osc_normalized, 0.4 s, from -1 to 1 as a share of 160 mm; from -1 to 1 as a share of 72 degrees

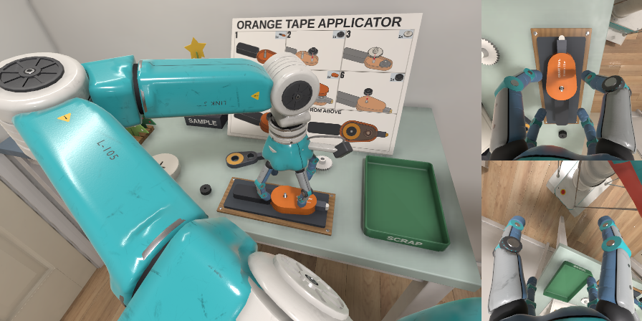R 287 43 152, 0 0 -100, 0 100 0, 126, tips 0 -73 123, 72 0 123, 0 72 123, -72 0 123. L 321 413 68, 0 1 -100, -47 -88 0, 78, tips 0 46 123, 46 0 123, 0 -46 123, -45 0 123. Camera 17 249 465, 55 49 -68, 57 -81 -12

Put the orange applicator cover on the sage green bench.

[0.000, 0.000, 0.000, 0.000, 0.000, 0.000, -1.00, 0.000, 0.000, 0.000, 0.000, 0.000, 0.000, 0.000, 0.000, 0.000, 0.000, 0.000, 0.000, 0.009, -0.029, 0.003, 0.000, 0.000, 0.000, -0.24, 0.000, 0.000, 0.000, 0.000, 0.000, 0.000, 0.000, 0.000, 0.000, 0.000, 0.000, 0.000]
